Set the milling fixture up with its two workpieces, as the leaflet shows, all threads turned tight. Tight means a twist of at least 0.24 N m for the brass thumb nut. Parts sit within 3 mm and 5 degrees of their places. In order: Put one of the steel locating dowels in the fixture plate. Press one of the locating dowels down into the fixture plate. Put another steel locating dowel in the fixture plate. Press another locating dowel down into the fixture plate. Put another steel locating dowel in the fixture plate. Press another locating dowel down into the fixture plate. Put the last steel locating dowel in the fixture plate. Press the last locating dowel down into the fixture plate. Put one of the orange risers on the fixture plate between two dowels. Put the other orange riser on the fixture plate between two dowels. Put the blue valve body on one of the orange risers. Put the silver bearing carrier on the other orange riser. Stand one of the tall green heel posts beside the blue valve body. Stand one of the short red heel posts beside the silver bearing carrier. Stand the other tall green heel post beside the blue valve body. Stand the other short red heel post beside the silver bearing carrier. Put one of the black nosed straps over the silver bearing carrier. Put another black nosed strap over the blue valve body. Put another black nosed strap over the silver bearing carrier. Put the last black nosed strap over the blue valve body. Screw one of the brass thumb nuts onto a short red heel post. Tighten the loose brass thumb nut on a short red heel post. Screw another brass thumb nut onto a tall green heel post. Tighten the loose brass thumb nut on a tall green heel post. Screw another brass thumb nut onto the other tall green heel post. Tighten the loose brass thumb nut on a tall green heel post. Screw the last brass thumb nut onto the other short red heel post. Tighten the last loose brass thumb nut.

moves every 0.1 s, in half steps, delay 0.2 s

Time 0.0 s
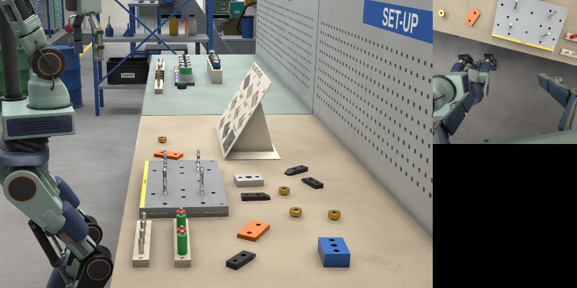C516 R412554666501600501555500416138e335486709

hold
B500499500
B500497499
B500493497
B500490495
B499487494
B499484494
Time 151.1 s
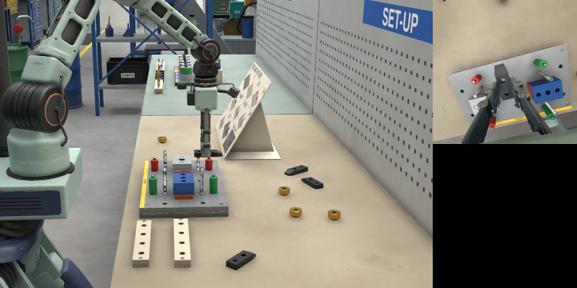C516 R492617658501600500508500400027e428500622

R412494547501502502500
R412500547
R421506543e457498508
R440516532
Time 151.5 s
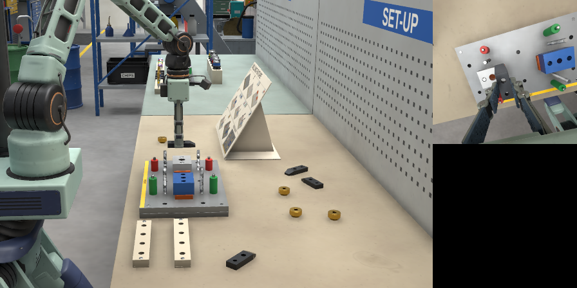C516 R472614669500600500507500400027e417495621

R460522519
R483516511
hold
R500498500
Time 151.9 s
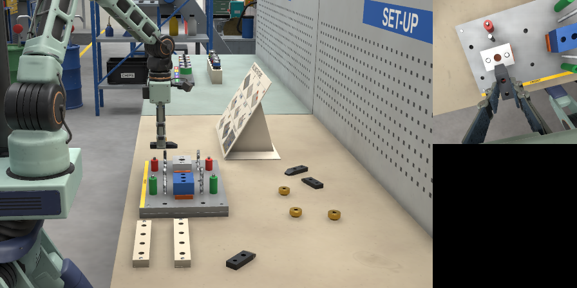C516 R460618675500600500507500400027e410496624

hold
hold
R500502500
R500504500499498498500
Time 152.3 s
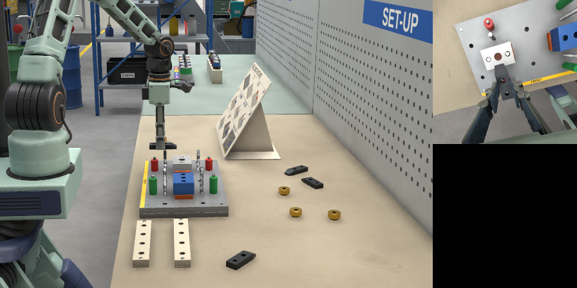C516 R460618675500600501507501400027e410496624

R497508499
R497508499
R500508500
R502508499
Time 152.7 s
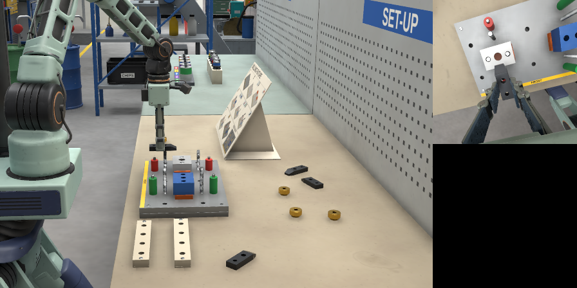C516 R460620675501600500508500400027e410497625

R500510500
R500510500
R500510500
R500508500
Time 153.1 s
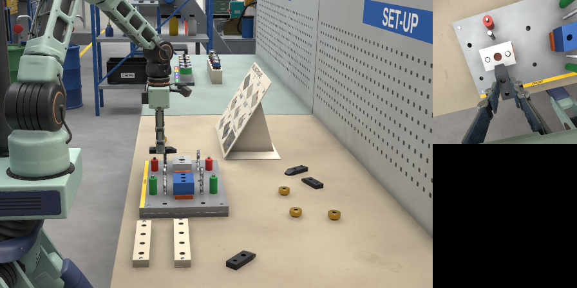C516 R460622675501600500508500400027e410497626

R500508500
R500508500
R500510500
R500510500
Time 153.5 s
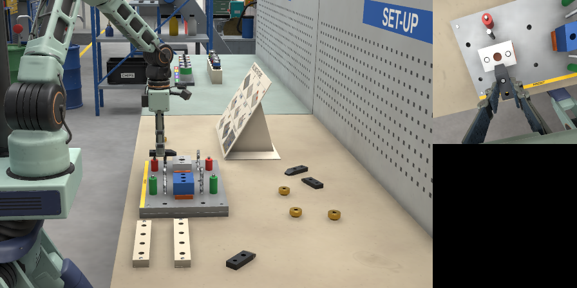C516 R460624675501600500508500400027e411498627

R500508500
R499508498
R499508498
R500508500
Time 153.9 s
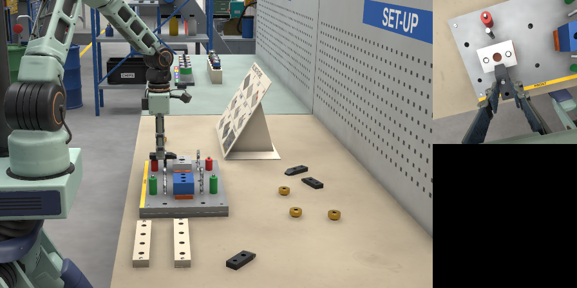C516 R460626675501600500508500400027e411499628

hold
R500502500
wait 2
R500500500
hold
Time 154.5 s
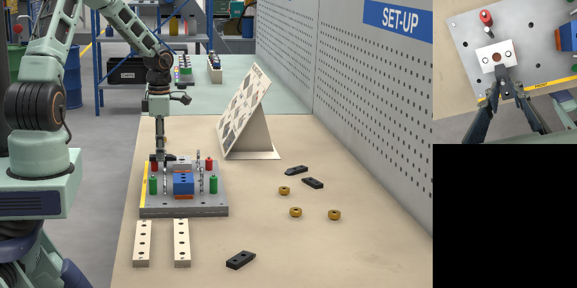C516 R460628675500600500508500400027e412500628

hold
hold
R500500500500500500517
hold
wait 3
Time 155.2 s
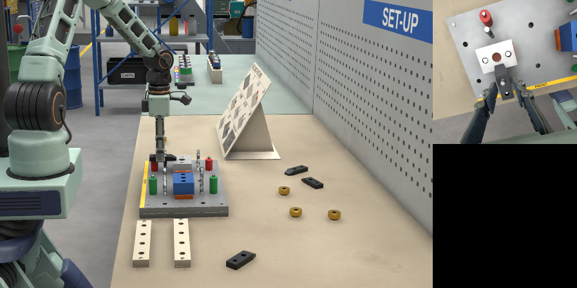C516 R460628675500600500508500400043e412500628

hold
R500476500
R501452497500500500506
R505444487
R514452473500498500500
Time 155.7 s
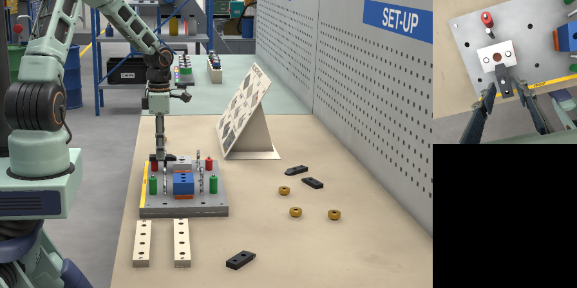C516 R460624675501600500508500400044e412499627

R524464448500496500500
R532478424500492500500
R539486410501486502500
R541490407500484500500
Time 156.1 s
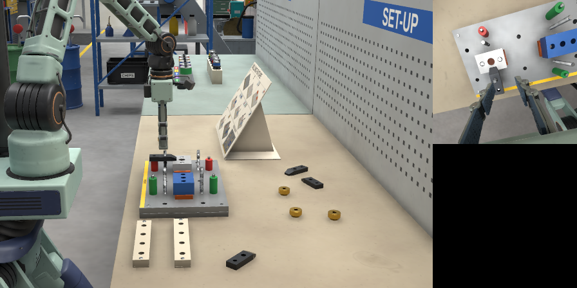C516 R464615666501600501510501401050e411493619

R540494407498482501500
R540494407498480501500
R542496404498480501500e514488464
R541498402499482498500
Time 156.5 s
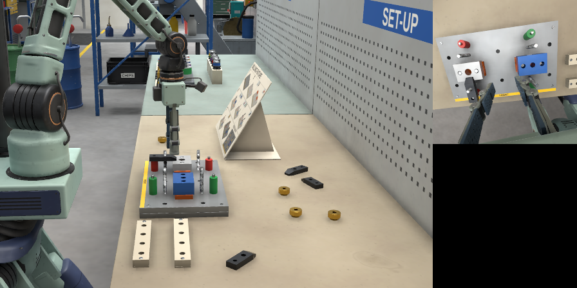C516 R473613646500600501523501403050e416487608

R540502407499482498500
R541504407498480501500
R541508407498480501500
R541514407499480498500
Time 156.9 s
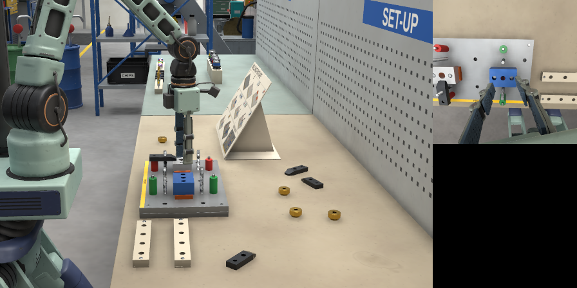C516 R482612625500600502537501407050e419485599

R540520407499482498500
R540524407498482501500
R540526409498480501500
R540526409499480498500
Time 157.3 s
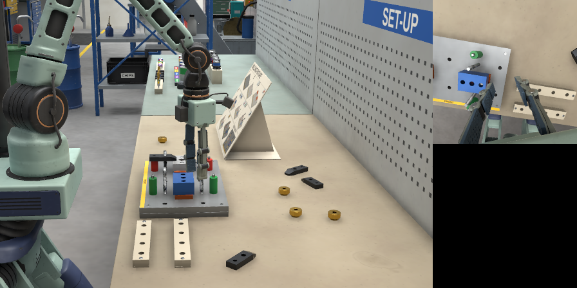C516 R491616604500600502550501414050e426485594

R540526407499480498500e550516489
R540524409499482498500
R541526411499482498500
R540526409500480500500
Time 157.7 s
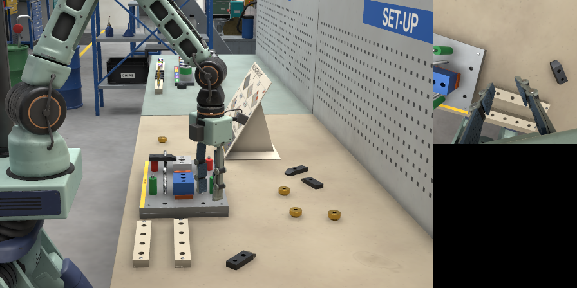C516 R499622583500600502563501422050e437488591

R540526409500480500500
R540526409499482498500
R539524412499484498500
R536526418499488498500
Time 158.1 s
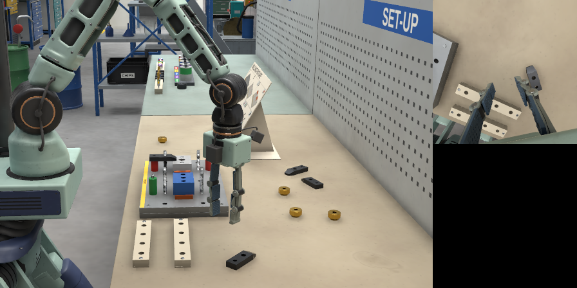C516 R508628563499600502573502432050e450494584

R528530438499494498500e541530475
R517530458
R509520478497498499500
hold
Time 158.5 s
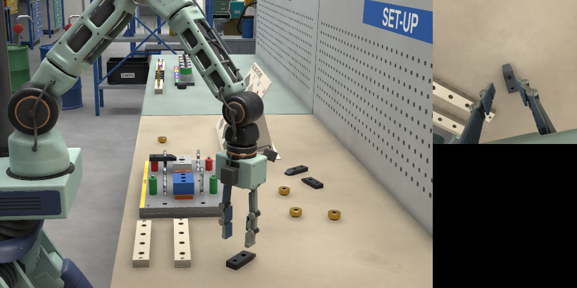C516 R515633549499600502578502438050e460500576

hold
hold
R500518496
R499534494
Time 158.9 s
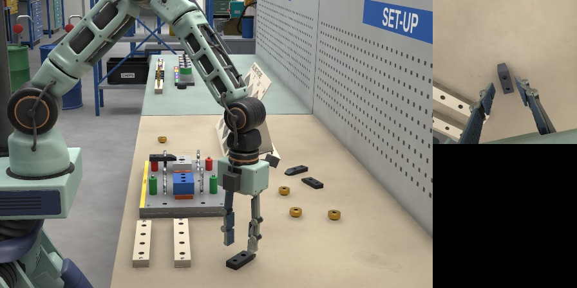C516 R516635546500600501579501438050e463502575

R500540496
R500532500
R500518500
hold
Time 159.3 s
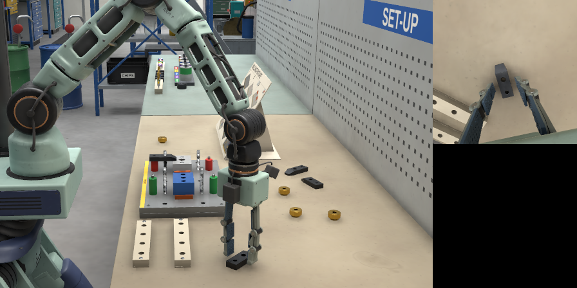C516 R516642545500600501579501438050e466505574

hold
R498498501500502500466
R500500500
R500500500
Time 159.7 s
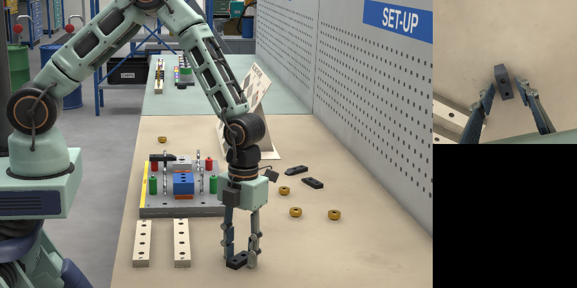C516 R516644545500600501579501438050e467506573

hold
hold
hold
hold
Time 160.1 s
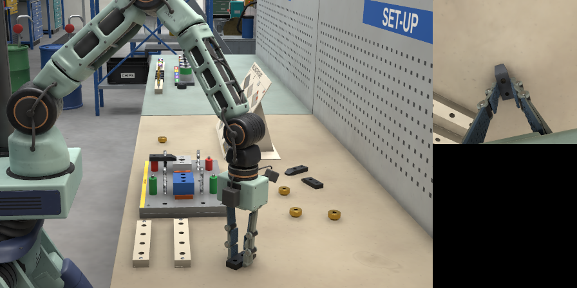C516 R516644545500600501578501438028e467506573

hold
R494476510
R486454522500502500500
R470446548499510498500
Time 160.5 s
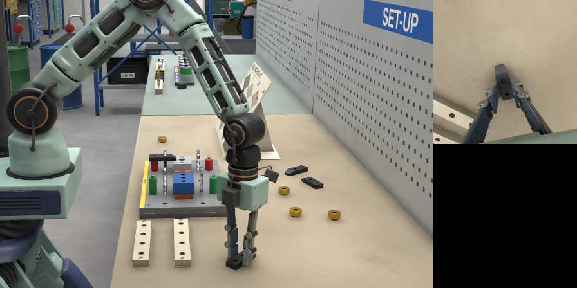C516 R516643545500600501578501438027e467506573

R454452571500516500500
R447460583499522503500
R444464590501528502500
R443468588501530502500e431468547
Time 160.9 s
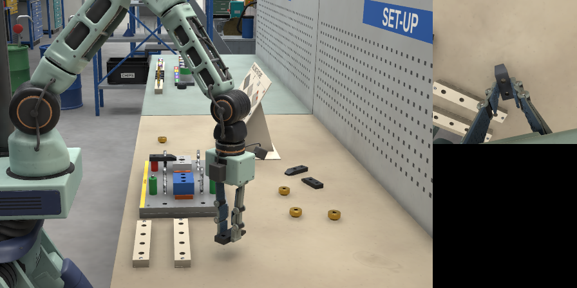C516 R508632557501600501572500431027e457497580

R444468585501528502500
R444466590501528502500
R444466590501528502500
R445466589501530502500
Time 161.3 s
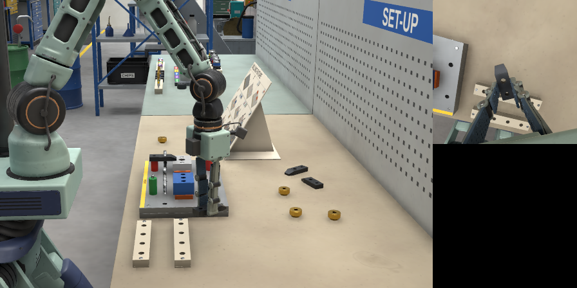C516 R496625577501600501556500417027e441490589

R444466587501530502500
R444466587500530500500
R444468587500530500500
R444470590501530502500
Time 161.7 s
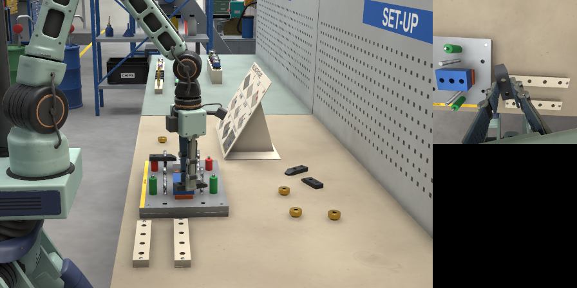C516 R483618596500600500536500407027e425484591

R444476590503528501500
R445484589503526501500
R448496581501522502500
R463514560501514502500e489506532
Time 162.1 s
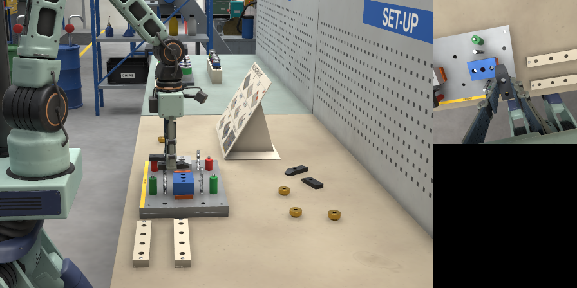C516 R471612616501600500515500401027e414481588

R478524537
R491518518
hold
hold
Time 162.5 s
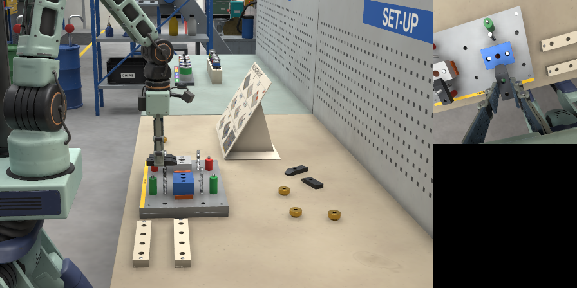C516 R464615628500600500507500400027e411482594

hold
hold
R502500499499500498500
R502504499
R502506499499500498500
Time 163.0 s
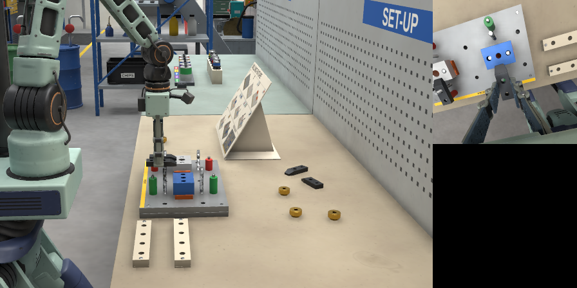C516 R464615628500600501507501400027e412482595

R502508499
R500510500
R500510500
R500508500
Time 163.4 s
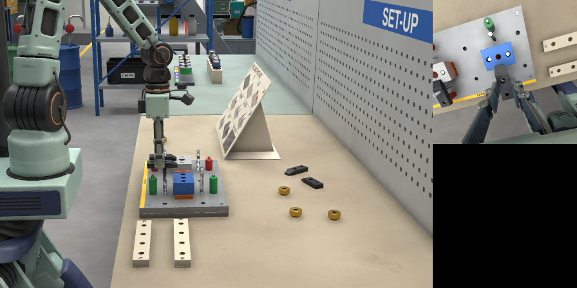C516 R464617628501600500507500400027e412483596

R500508500
R497510499
R499510498
R500508500
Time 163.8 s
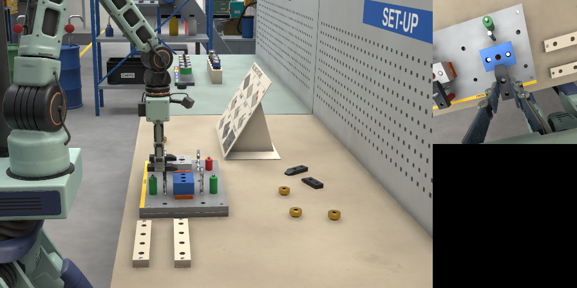C516 R464619628501600500507500400027e413483598

R500508500
R500510500
R500510500
R500508500
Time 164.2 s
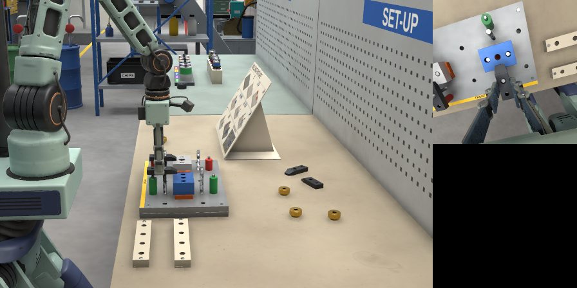C516 R464621628501600500507500400027e414484600

R500508500
R500508500
R500508500
hold
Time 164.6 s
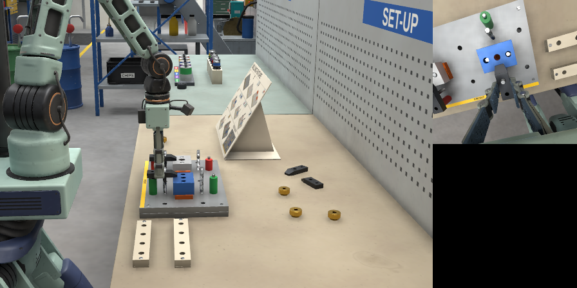C516 R464623628501600500507500400027e415485602

R500502500
hold
hold
R500500500
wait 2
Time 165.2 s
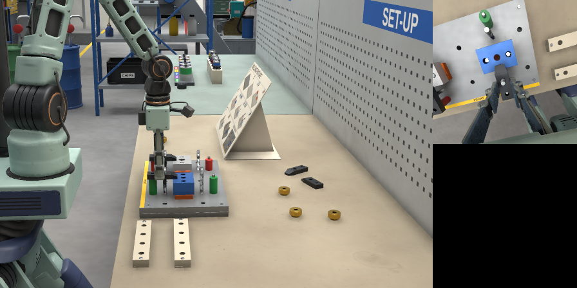C516 R464624628501600500507500400027e415485602

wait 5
R500500500500500500517
hold
hold
hold
hold
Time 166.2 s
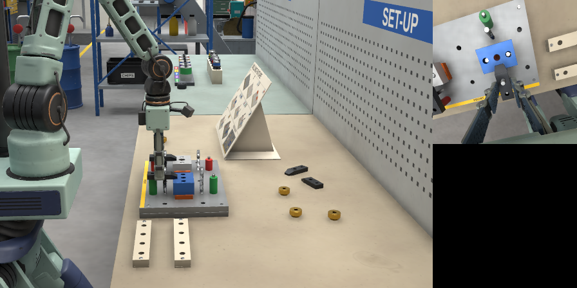C516 R464624628501600500507500400035e415485602

hold
R500476500
R500450500
R500438500
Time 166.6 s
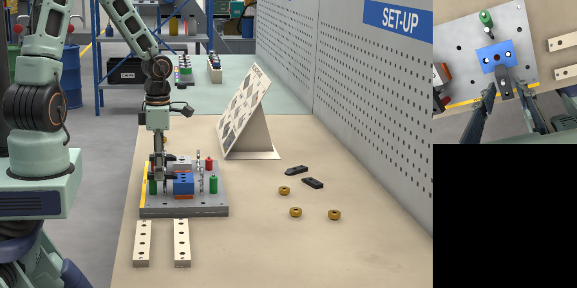C516 R464624628501600500507500400044e415485602

R500444500
R500466500
hold
R500500500
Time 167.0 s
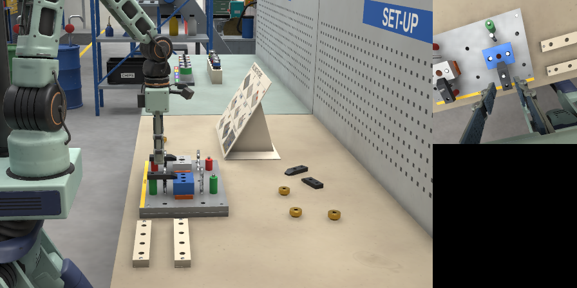C516 R464612628501600501507500400044e411481592

hold
hold
hold
Re506500495
hold
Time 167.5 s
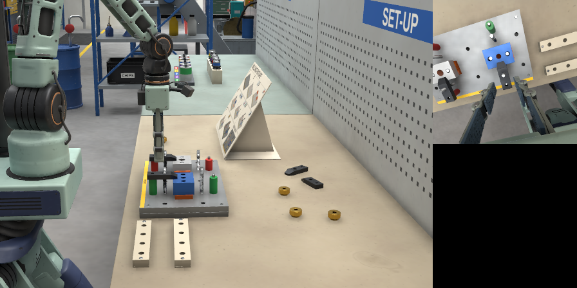C516 R464611627501600500507500400044e410481590

hold
hold
hold
hold
B500501500
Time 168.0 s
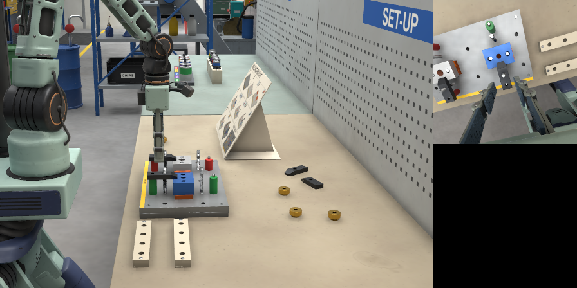C516 R464611628501600500507500400044e411481590

B501504500
B503509500
B504515500
B505519500
B506524500
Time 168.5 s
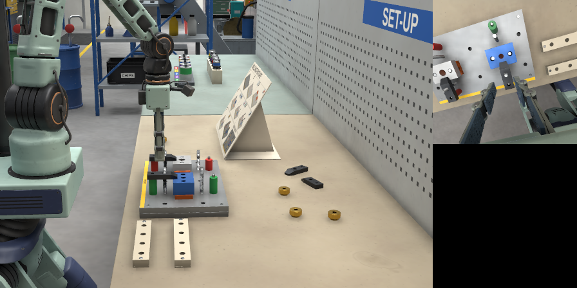C516 R465611630501600500507500400044e412481591

B507527500
B508530500
B509533500
B509535500
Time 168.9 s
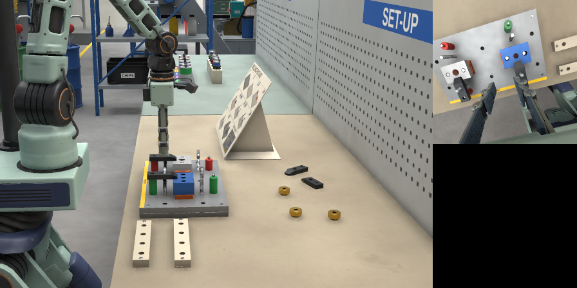C516 R466611641501600500507500400044e413481601

B509536500
B509536500
B509536500
B509535500
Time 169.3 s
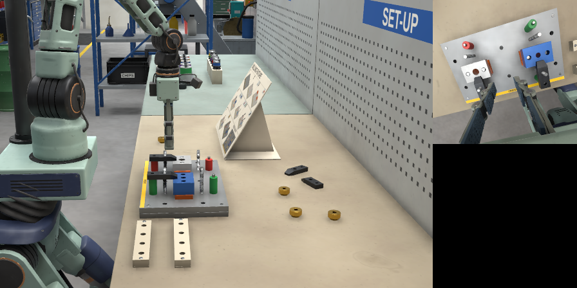C516 R469611657501600500507500400044e416481617

B509534500
B509531500
B508528500
B506524500
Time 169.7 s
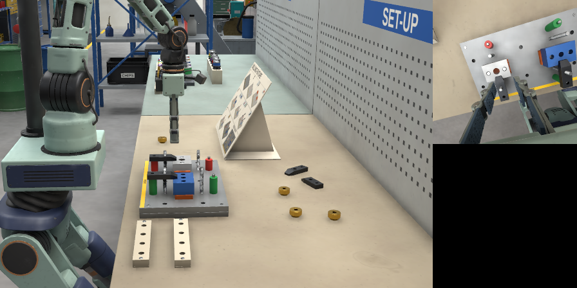C516 R471611671501600500507500400044e419481633

B505520500
B504516500
B503511500
B501505500
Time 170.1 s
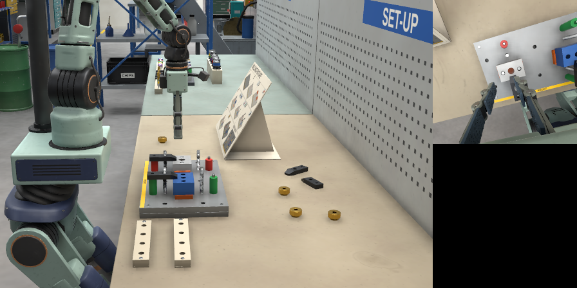C516 R473611682501600500507500400044e421481644

hold
hold
hold
hold
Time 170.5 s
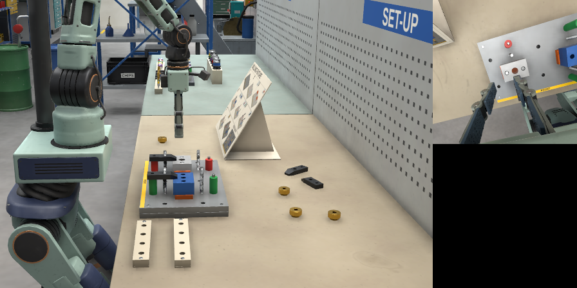C516 R474611685501600500507500400044e421481647

R519496502500500500506
R540496505500498500500
R564504509500492500500
R581512512500486500500
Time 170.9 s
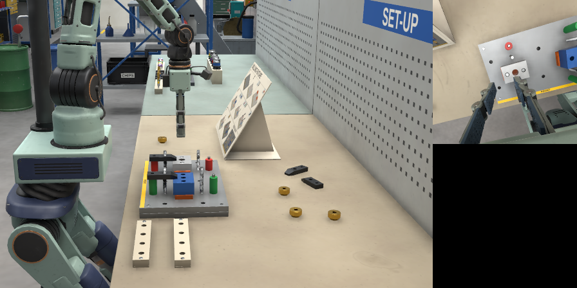C516 R476611685501600500507500400047e421481647

R595518512500484500500
R597520513500482500500
R599522512500480500500
R599524512502480499500
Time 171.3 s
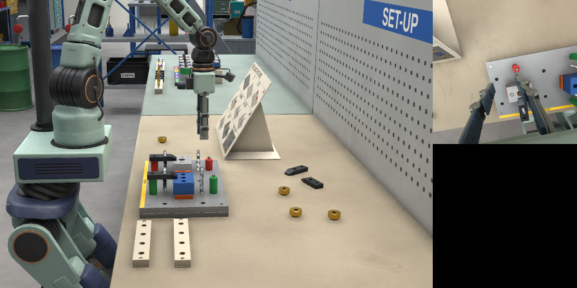C516 R495613687500600500517500402050e430486659

R597524513501480497500
R597524513501480497500
R597524513501480497500e566554526
R599522512501482497500
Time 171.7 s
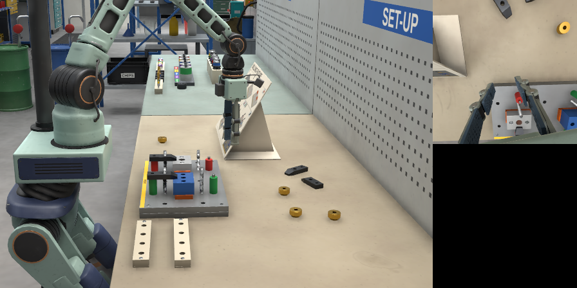C516 R516619690500600500533500405050e446496668

R600524514502482499500
R599524512502480499500
R599526512501480497500
R596524514501482497500
